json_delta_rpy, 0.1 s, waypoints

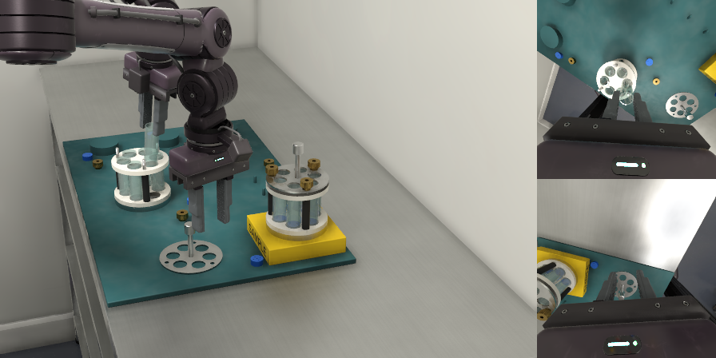R 451 -334 132, -1 0 -100, -94 -34 1, 35. L 425 -42 172, -8 13 -99, 48 -86 -15, 24. Base. Camera 173 -1420 748, 29 85 -44, 95 -32 0

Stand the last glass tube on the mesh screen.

{"right": {"position": {"x": -0.2, "y": 0.5, "z": 0.2}, "rotation": {"roll": -0.3, "pitch": -0.1, "yaw": -0.3}}, "left": {"position": {"x": -0.2, "y": -1.3, "z": -1.6}, "rotation": {"roll": -0.7, "pitch": -0.7, "yaw": -0.2}, "grip": 0.14}, "base": {"forward": -0.3, "left": 0.4, "turn_left": 0.0}}
